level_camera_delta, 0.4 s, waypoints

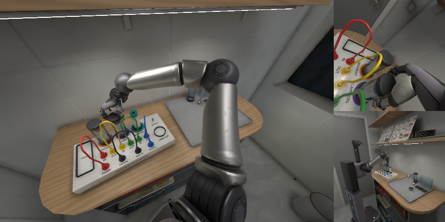R -239 379 339, 1 100 -1, -99 1 12, 65, tips 12 1 105, 20 78 105, 5 79 105, -8 34 54. Base. Head -43 45. Camera 1411, 0 70 71, 100 0 0

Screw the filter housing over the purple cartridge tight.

R502499502500393501494t500504500i500495500m500494500r500500502
